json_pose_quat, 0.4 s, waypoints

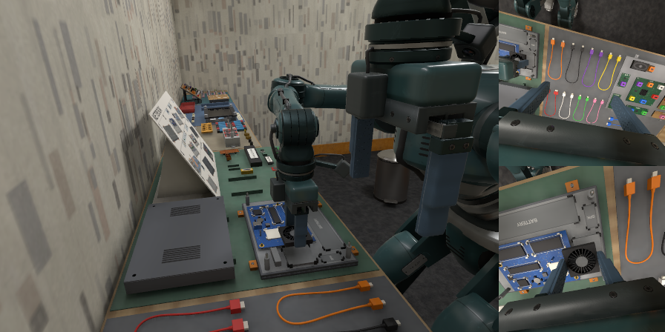R 422 86 63, 0 -1 -100, 0 100 -1, 53. L 398 325 266, 0 0 -100, 0 100 0, 110. Base. Camera 570 576 407, -12 -92 -37, -99 15 -5
{"right": {"position": [0.422, 0.086, 0.063], "rotation": [0.002, 0.001, 1.000, -0.005], "gripper": 0.053}, "left": {"position": [0.398, 0.325, 0.266], "rotation": [0.000, 0.000, 1.000, 0.000], "gripper": 0.110}, "base": [0.000, 0.000, 0.000]}

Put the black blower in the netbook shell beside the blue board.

{"right": {"position": [0.421, 0.100, 0.043], "rotation": [0.005, 0.001, 1.000, -0.001], "gripper": 0.049}}
